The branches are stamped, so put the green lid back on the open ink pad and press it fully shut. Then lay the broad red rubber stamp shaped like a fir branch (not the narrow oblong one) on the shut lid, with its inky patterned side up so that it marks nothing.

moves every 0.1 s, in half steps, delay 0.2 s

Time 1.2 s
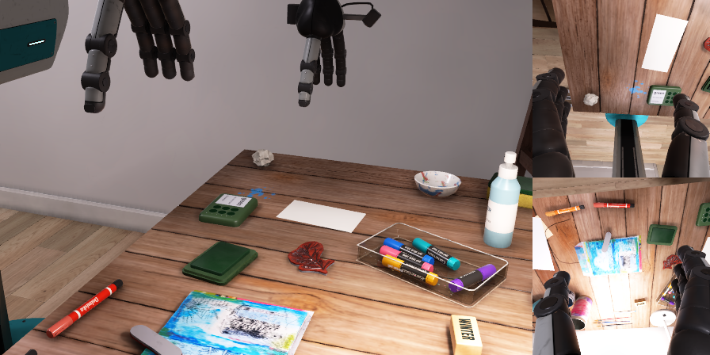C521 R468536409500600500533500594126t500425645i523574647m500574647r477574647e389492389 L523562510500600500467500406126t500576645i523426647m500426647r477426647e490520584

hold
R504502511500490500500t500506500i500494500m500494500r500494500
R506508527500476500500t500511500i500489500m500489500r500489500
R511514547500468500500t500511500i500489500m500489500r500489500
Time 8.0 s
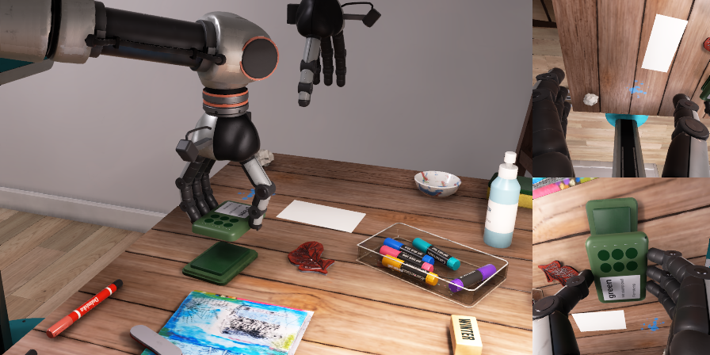C521 R489593448500600500411500546064t500457645i523538647m500538647r477538646e421517405 L523562510500600500467500406126t500576645i523426647m500426647r477426647e490520584

R501502496
hold
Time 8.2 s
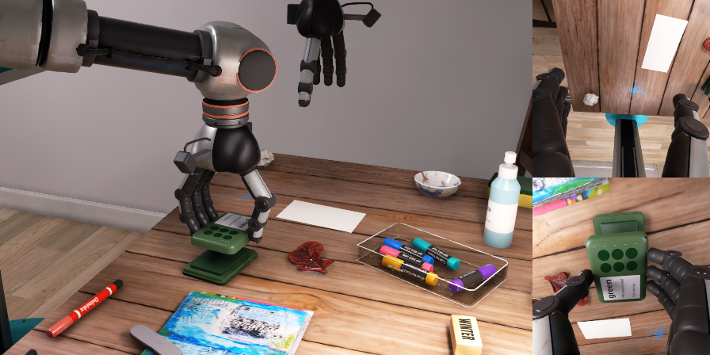C521 R489595444500600500412500547064t500457645i523538647m500538647r477538646e419519404 L523562510500600500467500406126t500576645i523426647m500426647r477426647e490520584

R500500500
R499502498
R494510494
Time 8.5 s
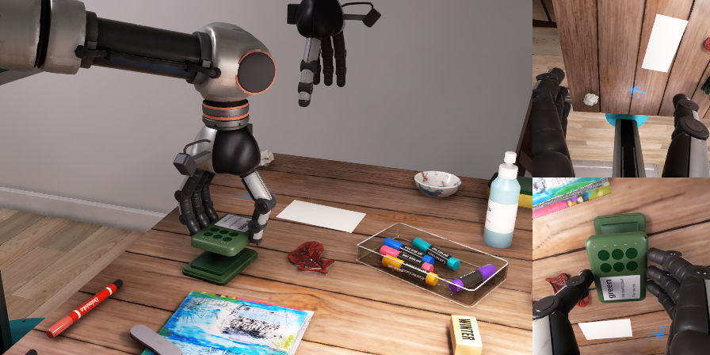C521 R489595444500600500412500547064t500457645i523538647m500538647r477538646e419519404 L523562510500600500467500406126t500576645i523426647m500426647r477426647e490520584

R488520489
R487522485501500502500
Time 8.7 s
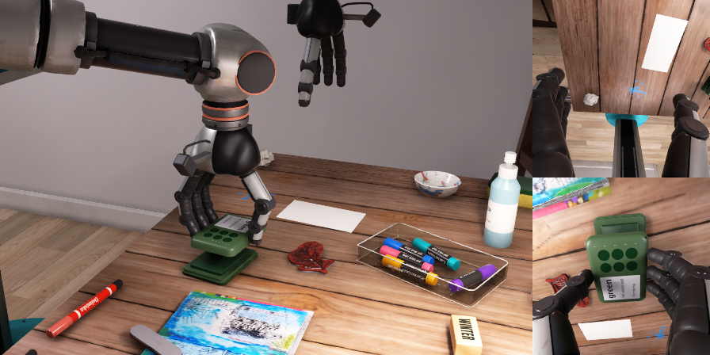C521 R489596444500600500412500547064t500457645i523538647m500538647r477538646e418519403 L523562510500600500467500406126t500576645i523426647m500426647r477426647e490520584

R489520487
R494518494
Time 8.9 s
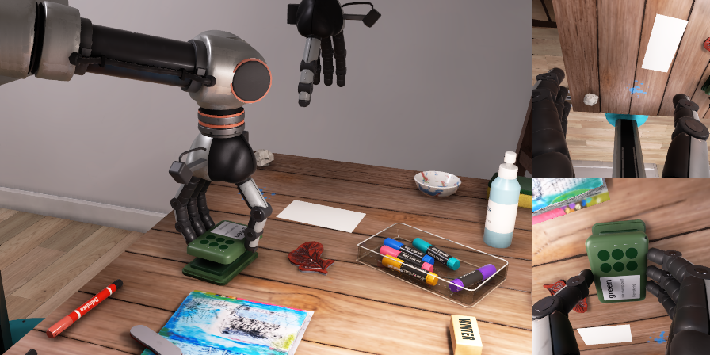C521 R487598442500600500412500547064t500457645i523538647m500538647r477538646e418520403 L523562510500600500467500406126t500576645i523426647m500426647r477426647e490520584

R497514499
R500510500
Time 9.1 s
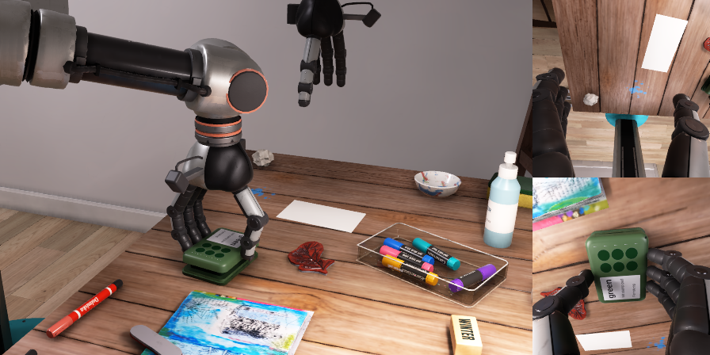C521 R486601441499600500412499547064t500457645i523538647m500538647r477538646e417522402 L523562510500600500467500406126t500576645i523426647m500426647r477426647e490520584

R500508500
R500508500
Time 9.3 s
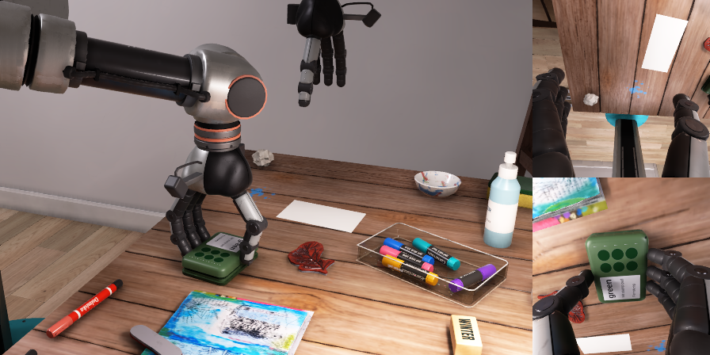C521 R486602441499600500412499547064t500457645i523538647m500538647r477538646e417522402 L523562510500600500467500406126t500576645i523426647m500426647r477426647e490520584

R500508500
R500510500
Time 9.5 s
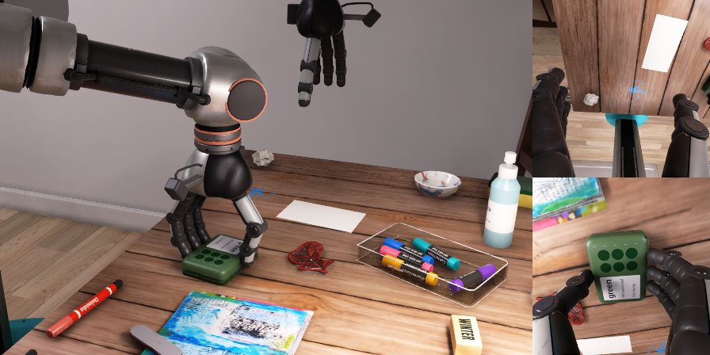C521 R486602441499600500412499547064t500457645i523538647m500538647r477538646e417522402 L523562510500600500467500406126t500576645i523426647m500426647r477426647e490520584

R500512500
R500516500
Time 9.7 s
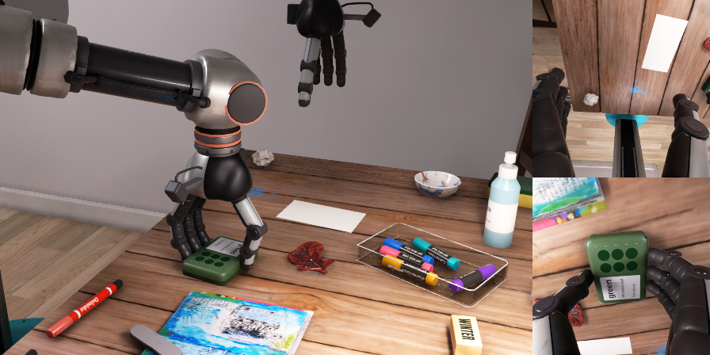C521 R486603441499600500412499547064t500457645i523538647m500538647r477538646e417523402 L523562510500600500467500406126t500576645i523426647m500426647r477426647e490520584

R500518500
R500518500
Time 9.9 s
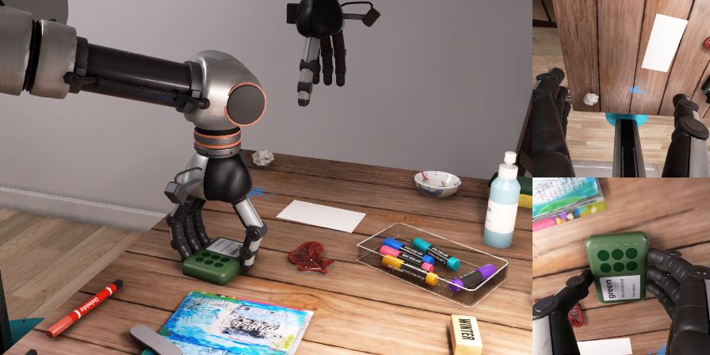C521 R486603441499600500412499547064t500457645i523538647m500538647r477538646e417523402 L523562510500600500467500406126t500576645i523426647m500426647r477426647e490520584

hold
hold
R500514500
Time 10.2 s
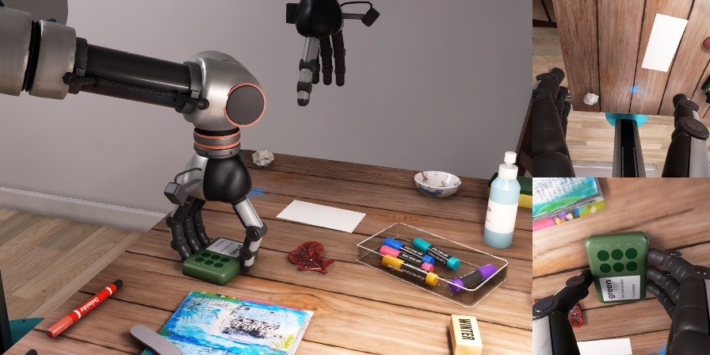C521 R486603441499600500412499547064t500457645i523538646m500538647r477538646e417523402 L523562510500600500467500406126t500576645i523426647m500426647r477426647e490520584

R500508500t500522496i500487498m500487498r500487498
R500504500t500508500i500496500m500496500r500496500
R500502500t500499500i500501500m500501500r500501500
R502500499t500499500
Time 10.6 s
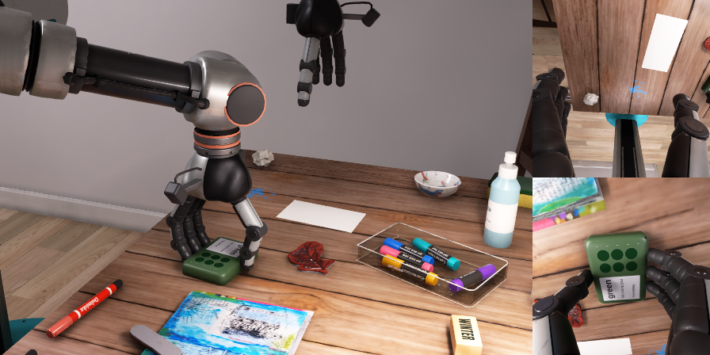C521 R486603441499600500412499547064t500456645i523538647m500538647r477538646e417523402 L523562510500600500467500406126t500576645i523426647m500426647r477426647e490520584

Rt500499500i500502500m500502500r500502500
R500498500t500498500i500502500m500502500r500502500
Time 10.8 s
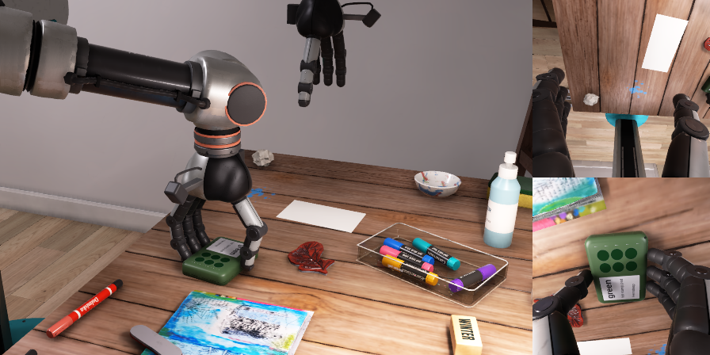C521 R486603441499600500412499547067t500455645i523539647m500539647r477539646e417523402 L523562510500600500467500406126t500576645i523426647m500426647r477426647e490520584

R500492500t500495500i500507500m500508500r500507500
R500476500t500491500i500510500m500510500r500510500e499480498
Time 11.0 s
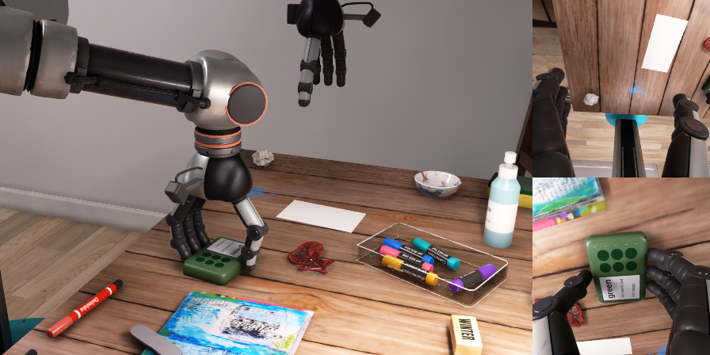C521 R486603441499600500412499547068t500454645i523540647m500540647r477540646e417523402 L523562510500600500467500406126t500576645i523426647m500426647r477426647e490520584

R500462500499500498500t500494500i500508500m500508500
R500458500t500498500r500505500
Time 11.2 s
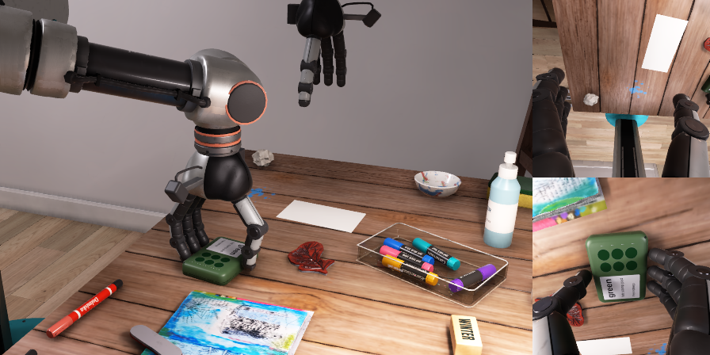C521 R486602441499600500412499547074t500452645i523543647m500544647r477543646e417521402 L523562510500600500467500406126t500576645i523426647m500426647r477426647e490520584

R498464501
R500480500
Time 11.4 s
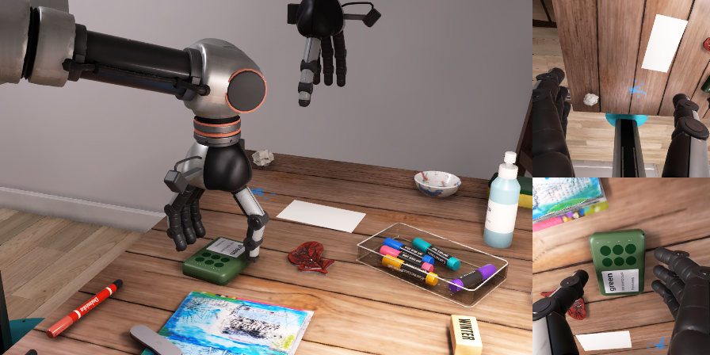C521 R486598441500600500412500547083t500448645i523548647m500548647r477548647e417519401 L523562510500600500467500406126t500576645i523426647m500426647r477426647e490520584

hold
R500500500
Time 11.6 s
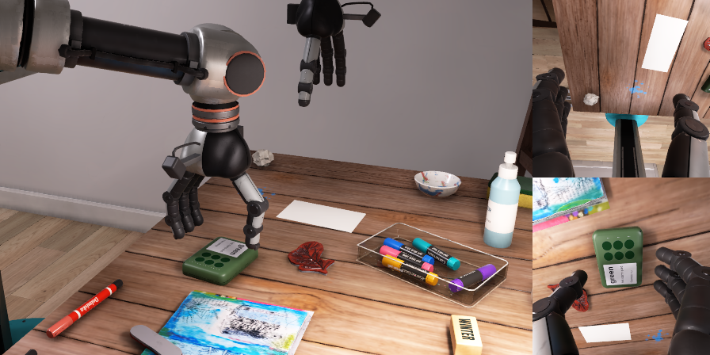C521 R486594441500600500412500547084t500448645i523549647m500549647r477550647e416517401 L523562510500600500467500406126t500576645i523426647m500426647r477426647e490520584

hold
Ri500501500
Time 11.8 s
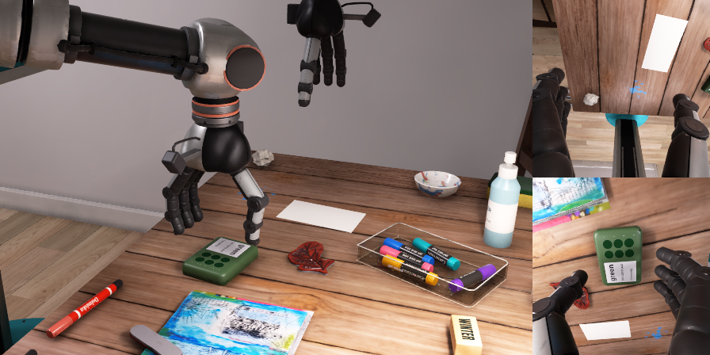C521 R486593441500600500412500547084t500448645i523549647m500549647r477550647e416517401 L523562510500600500467500406126t500576645i523426647m500426647r477426647e490520584

Rt500497501i500508500m500504500r500508500
Rt500492502i500524498m500512501r500523498
Rt500484502i500535493m500519501r500536493
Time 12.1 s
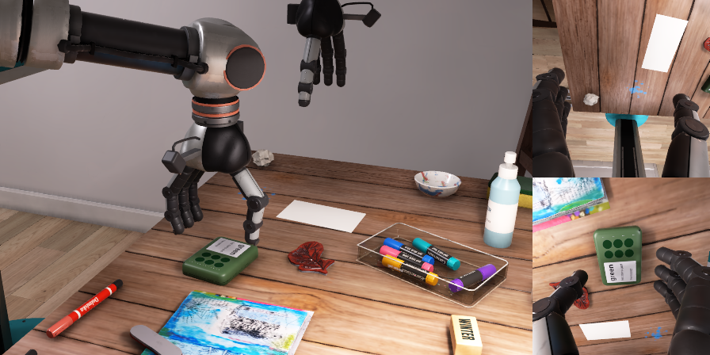C521 R486593441500600500412500547084t500448645i523551647m500550647r477551647e416517401 L523562510500600500467500406126t500576645i523426647m500426647r477426647e490520584

Rt500480500i500543484m500520500r500543484
Rt500485500i500530486m500514499
